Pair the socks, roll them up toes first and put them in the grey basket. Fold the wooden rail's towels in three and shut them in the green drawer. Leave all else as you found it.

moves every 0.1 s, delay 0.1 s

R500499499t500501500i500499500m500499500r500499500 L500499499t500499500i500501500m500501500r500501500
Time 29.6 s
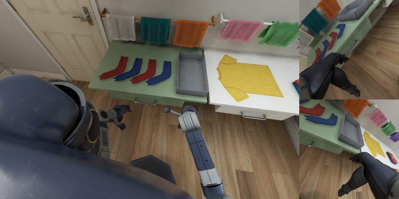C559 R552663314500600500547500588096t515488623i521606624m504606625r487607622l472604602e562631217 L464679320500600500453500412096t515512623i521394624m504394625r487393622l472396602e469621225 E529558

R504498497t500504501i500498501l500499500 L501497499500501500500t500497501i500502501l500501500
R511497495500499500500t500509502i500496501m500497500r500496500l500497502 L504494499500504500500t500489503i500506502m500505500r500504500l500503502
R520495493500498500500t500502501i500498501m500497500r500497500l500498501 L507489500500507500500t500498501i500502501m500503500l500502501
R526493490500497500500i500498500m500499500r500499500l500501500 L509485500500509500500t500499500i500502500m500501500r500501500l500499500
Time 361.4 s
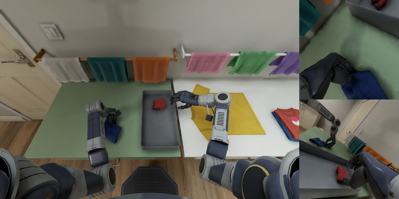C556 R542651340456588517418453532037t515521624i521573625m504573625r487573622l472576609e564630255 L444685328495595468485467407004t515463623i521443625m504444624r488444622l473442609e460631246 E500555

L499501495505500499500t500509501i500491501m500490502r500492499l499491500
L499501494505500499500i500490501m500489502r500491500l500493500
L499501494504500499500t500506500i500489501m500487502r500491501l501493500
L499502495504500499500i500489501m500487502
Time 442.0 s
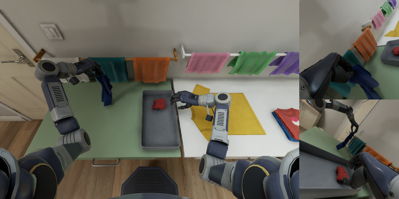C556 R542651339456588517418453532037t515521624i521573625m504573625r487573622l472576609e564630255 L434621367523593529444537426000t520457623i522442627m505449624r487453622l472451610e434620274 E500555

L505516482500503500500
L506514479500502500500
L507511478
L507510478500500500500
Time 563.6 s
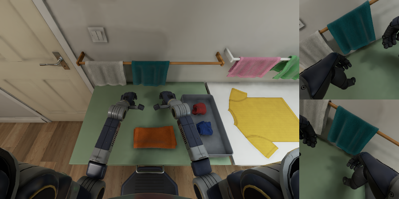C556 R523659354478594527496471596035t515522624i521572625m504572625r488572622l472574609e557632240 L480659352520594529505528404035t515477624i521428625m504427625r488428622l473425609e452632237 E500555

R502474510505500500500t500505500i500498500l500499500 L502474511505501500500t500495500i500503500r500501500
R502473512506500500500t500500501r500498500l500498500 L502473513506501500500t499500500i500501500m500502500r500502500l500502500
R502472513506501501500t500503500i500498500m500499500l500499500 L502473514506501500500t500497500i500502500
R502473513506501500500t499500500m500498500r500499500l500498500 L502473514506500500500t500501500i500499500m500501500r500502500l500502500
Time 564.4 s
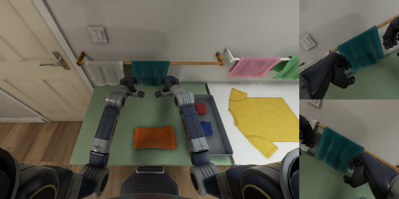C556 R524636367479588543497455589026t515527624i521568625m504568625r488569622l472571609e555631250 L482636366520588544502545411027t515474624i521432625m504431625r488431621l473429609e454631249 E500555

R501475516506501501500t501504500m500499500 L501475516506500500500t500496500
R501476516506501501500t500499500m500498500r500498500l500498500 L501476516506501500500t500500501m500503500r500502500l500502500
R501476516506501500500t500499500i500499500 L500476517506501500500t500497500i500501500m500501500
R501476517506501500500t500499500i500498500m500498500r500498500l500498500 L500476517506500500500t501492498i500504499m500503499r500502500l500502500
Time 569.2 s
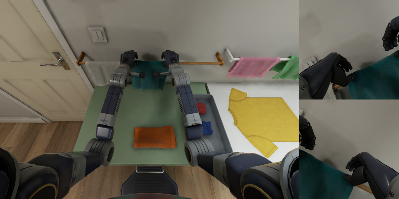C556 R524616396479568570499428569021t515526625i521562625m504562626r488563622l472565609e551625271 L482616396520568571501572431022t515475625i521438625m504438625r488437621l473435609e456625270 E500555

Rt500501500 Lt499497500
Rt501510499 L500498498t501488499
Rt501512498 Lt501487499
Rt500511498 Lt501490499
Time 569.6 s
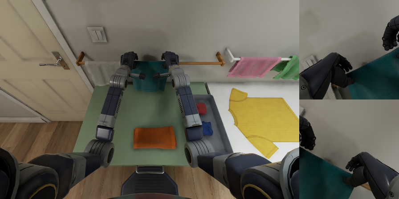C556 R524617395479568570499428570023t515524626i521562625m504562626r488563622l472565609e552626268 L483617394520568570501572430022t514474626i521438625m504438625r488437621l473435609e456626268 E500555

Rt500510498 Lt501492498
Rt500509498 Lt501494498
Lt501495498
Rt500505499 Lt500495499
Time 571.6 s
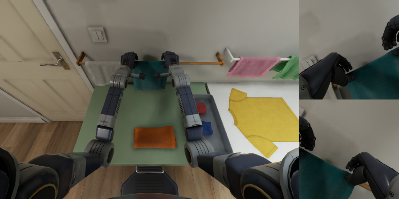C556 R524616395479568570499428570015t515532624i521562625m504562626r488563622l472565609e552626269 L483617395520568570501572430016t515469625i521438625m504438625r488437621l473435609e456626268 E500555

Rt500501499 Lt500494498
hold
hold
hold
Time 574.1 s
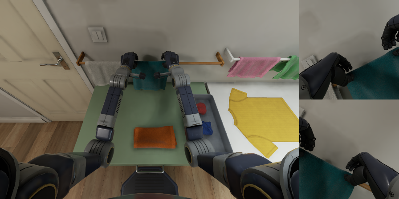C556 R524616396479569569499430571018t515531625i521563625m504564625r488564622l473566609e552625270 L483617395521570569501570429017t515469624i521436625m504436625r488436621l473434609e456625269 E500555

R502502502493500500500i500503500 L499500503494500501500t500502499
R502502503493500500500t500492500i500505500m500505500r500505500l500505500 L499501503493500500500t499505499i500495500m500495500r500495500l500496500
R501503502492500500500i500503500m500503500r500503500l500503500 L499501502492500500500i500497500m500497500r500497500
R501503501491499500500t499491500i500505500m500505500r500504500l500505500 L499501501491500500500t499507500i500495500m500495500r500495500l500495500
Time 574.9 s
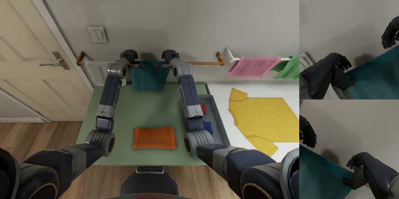C556 R524619396478585548499450587037t514520624i521572625m504572626r488573622l473575609e551620278 L482619396520585549501550413037t514480624i521428625m504428625r488427622l473425609e457620278 E500555

R500504501491500500500l500501500 L500505500491500500500
R500504500493500500500 L500504500493500501500
R500503499495500500500 L500503500495500501500
hold
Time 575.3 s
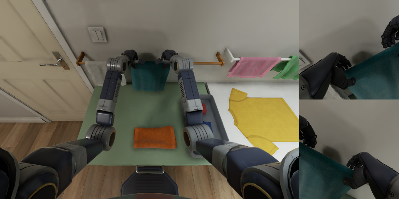C556 R524621396478589539499460591037t515521624i521573625m504573626r488573622l473575609e551618281 L482621396520589540500541409037t515479625i521427625m504427625r488427622l473424609e457618280 E500555

hold
L500499498
R500499499
hold
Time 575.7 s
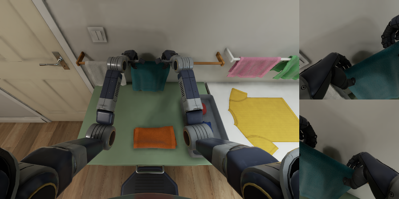C556 R524622396478590538499461592037t515521624i521573625m504573626r488573622l473576609e551618282 L482622396520590539500540408037t515479625i521427625m504427625r488427622l473424609e457618281 E500555

hold
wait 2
Rt500505500i500495500m500494500r500495500l500495500 Lt500494500i500505500m500505500r500505500l500505500
hold
R500500499t500505500i500495500m500494500r500495500 L500500499t500494500i500505500m500505500r500505500l500505500
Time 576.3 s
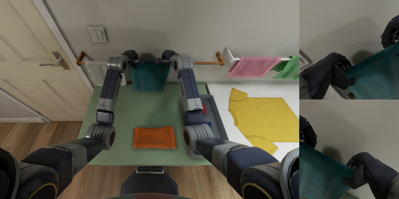C556 R524621396478590538499461592032t515523624i521570625m504570626r488571622l473573609e551618282 L482622396520590539500540408032t515477625i521429626m504430626r488429622l473427609e457618281 E500555

Rt500504500i500495500m500494500r500495500l500495500 Lt500495500i500505500m500506500r500505500l500505500
Rt500504500i500495500m500494500r500495500l500495500 Lt500495500i500506500m500506500r500505500l499505500
Rt500504500i500494500m500494499r500495500l500495500 Lt500495500i500506500m500506500r500505500l500505500
Rt500504500i500494500m500493499r500495500l500495500 Lt500495499i500507499m500507499r500505500l500505500
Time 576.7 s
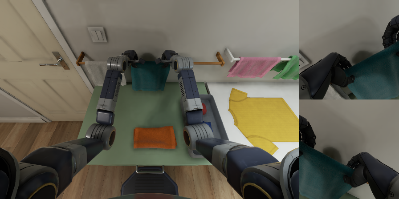C556 R524622396478590538499460592022t515528624i521565626m504565626r488565622l473567609e551618282 L482622396520590539500540408022t515471625i521434626m504435626r488435622l472433609e457618281 E500555

Rt500505500i500493500m500493499r500494500l500495500 Lt500494499i500508499m500507499r500506500l500505500
Rt500505500i500492499m500495499r500494499l500494500 Lt500497499i500504499m500503499r500507499l500506500
Rt500504500m500498499r500493499l500494500 Lt501493498i500506498m500504498r500508499l500505500
Rt501508498i499492498m501494498r500497499l500493500 Lt501487497i500508498m500505498r500504498
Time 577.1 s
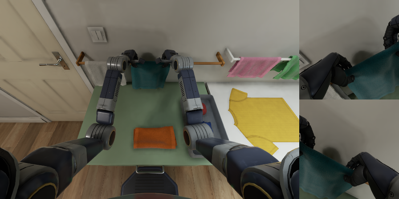C556 R524621396478590539499460592019t515528625i521563627m503563627r487563623l472561610e551618282 L482621396520590539500540408021t515472625i521435626m504436627r487437623l473440609e457618281 E500555

Rt501513496i499490497m501493497r500496499 Lr501504498l500501500
Rl501495499 Lr501505498l500501500
L500501497r501504499
R500502497t501512497
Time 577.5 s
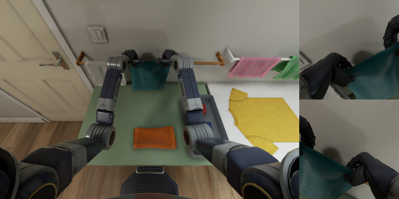C556 R524621396478590539498460592018t515529625i521562627m504562627r487562623l471558610e551617282 L482621396520590539500540408020t515471625i521436626m504437626r487437623l472440610e457617281 E500555

Rl501497499
L500502498l500502499
hold
hold
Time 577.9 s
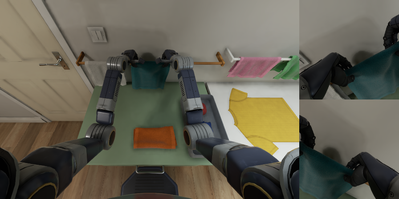C556 R524621397478590539498460592018t515529625i521562627m504562626r487562623l471558610e551617282 L482621396520590539500540408020t515471625i522436626m504437626r487437623l472441609e457617281 E500555

Ll500501500
hold
hold
L500501497
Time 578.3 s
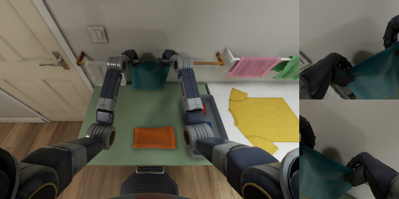C556 R524621397478590539498460592018t515529625i521562627m504562626r487562623l471558610e551617282 L482621396520590539500540408020t515471625i522436626m504437626r487437623l472440609e457617281 E500555

R500501496t501513497m500493498 Lt501487497i499508498m501506498
R500500496t501514497i500490497 L500500497
L500499497i499509498
R500499496 Lt501486496
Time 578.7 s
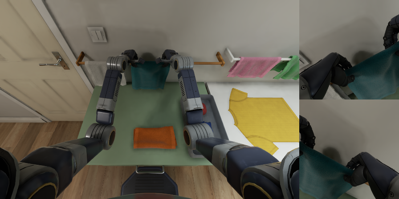C556 R524621396478590538498460592018t515529625i522562627m504562627r487562623l472558610e551617282 L482621396520590539500540408019t515471625i521436626m504437627r487437623l472441609e457617281 E500555

R500498496i499490497r501496498 L500498497
L500497496
R500497496500501500500 L500496496i500509497
R500496495r500497499
L500495496
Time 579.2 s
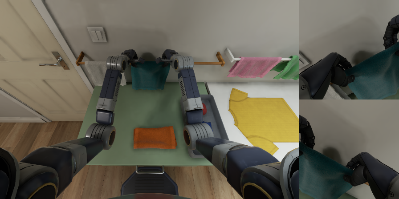C556 R524621396478590538498461592018t515529625i521562627m504562627r488562622l472558610e551617281 L482621395520590539500539408019t515471625i521436626m504437627r487437623l472441609e457617281 E500555

R500495495t501514496 L500494495
R500494495
R500493494 L500493495
hold
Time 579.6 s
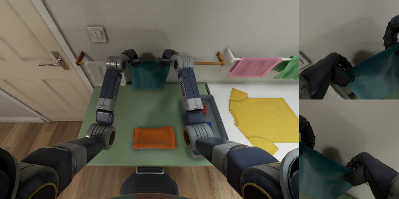C556 R524621395479590538498461592018t515529625i521562627m504562627r487562623l472558610e551617281 L482621395520590538500539408019t515471625i521436626m504437627r487437623l472441609e457617280 E500555

R500492494 L501492495
L501491494
R500491494
L500491494
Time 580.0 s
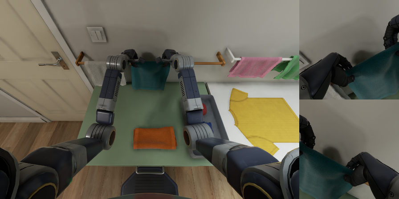C556 R524621395479590538498461592018t515529625i521562627m504562627r487562623l472558610e551617280 L482620394520590538500539408020t515471625i521437626m504437627r487437623l472441609e457617279 E500555

R500491494 L500491494l500501500
R500490494 L500492495
R499491494t501511497i499490497 L500494496
R499495495 L500498497l500501500
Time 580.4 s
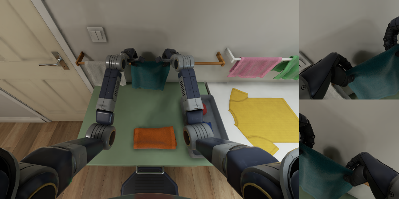C556 R524619395478590538499461592018t515529625i521562627m504563627r487562623l472555609e550617281 L482618394520590539500540408014t515468624i521440625m504438626r488438622l472442609e457617280 E500555

R500501499t501509498 L500501500r500502499
R500502501i500496498 L500501501r500502499
R500501499t500506498 L500500500l500501500
Rt500506498i500495498r500499500 L500499498
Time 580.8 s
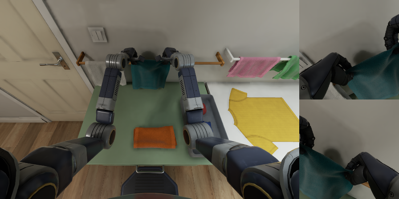C556 R524617395478590539499460592005t516537623i521556625m504558626r487559622l472555609e550617283 L482617395520590539500540408006t516463623i521442624m505440625r488441621l473443609e457617282 E500555

R500500498i500495499 L500498498
R500499498
R500499498 L500498498
R500498498t500506498m500496498r500498499 L500497498
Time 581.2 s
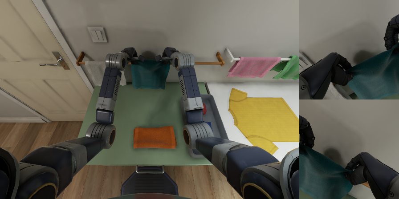C556 R524617395479590538499460592005t516537623i521556625m504558626r487559622l472555609e550617283 L482617395520590539500540408006t516462623i521442624m505440625r488441621l473444609e457617282 E500555

R500498498 L500497498
R500497498 L500497498
R500497498 L500497498
R500497498 L500497498
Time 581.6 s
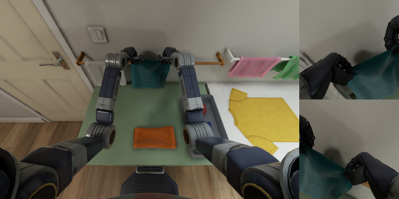C556 R524616395479590538499461592004t516537623i521556625m504557625r487558621l472555609e550617283 L482616394520590539500540408005t516462623i521442624m505442625r488442621l473444609e458617282 E500555

R500497498
R500497498 L500497498
R500497498
L500497499
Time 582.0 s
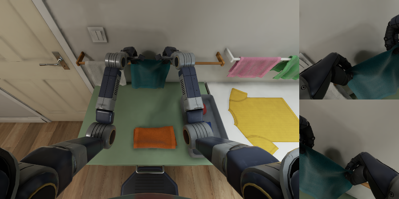C556 R524615394479590538499461592004t516537623i521556625m504556625r487557621l472555609e550617283 L482615394520590539500540408005t516462623i521442624m505442625r488442621l473444609e458617282 E500555

R500497498 L500497498
L500497498
hold
hold
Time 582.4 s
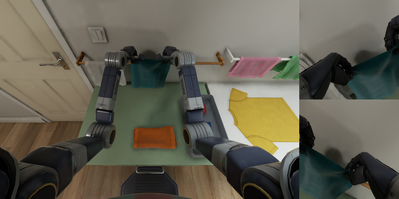C556 R524615394479590538499461592004t516537623i521556625m504556625r487557621l472555609e550617283 L482614394520590539500540408004t516462623i521442624m505442625r488442621l473444609e458617282 E500555

hold
hold
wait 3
R500495498 L500496498499500500500
R500491497499500500500t501513496i499492497m500496499 L500492497t501489497i499507498m500503499r500501500l500501500
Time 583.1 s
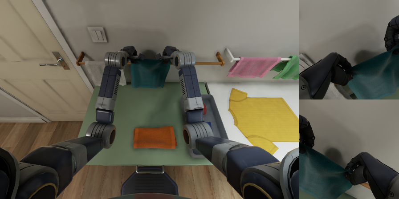C556 R524615394479590538499461592004t516537623i521556625m504556625r487557621l472555609e550617283 L482614394520590539500539408004t516462623i521442624m505442625r488442621l473444609e458616283 E500555

R500487496498500500500t502520492i499488495m500494498r500499500l500499500 L499488496498500499500t502482493i499510497m500505498r500502500
R500485496497500500500 L499485496498500499500t502482493i499511497
R500483495497500500500t502520492i499487495m501494498 L499483495497500500500t502482492i500512496m500505498r500502499l500501500
R500483493497500500500r500499500l500499500 L500483493497500500500m500505498
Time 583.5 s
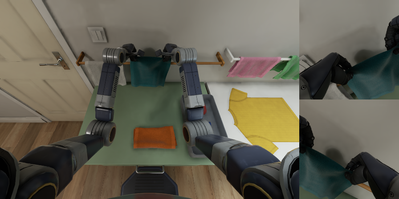C556 R524610393479591536499463593002t516538623i521555625m503555625r487557621l472554609e550615286 L482610393521591537501537407002t516460623i521442625m504443624r488443621l473444609e458615285 E500555

R501482492498500500500t502520492 L500482492497500500500t502481492i499512495m500505498l500501500
R501482491498500500500t502521491i499486495m500494497r500499500 L500482492497500500500l500501500
R500481490497500500500r500499500l500499500 L500481491498500500500i499513495
R500481490497500500500m500493497 L500481489497500500500m500505498l500501500
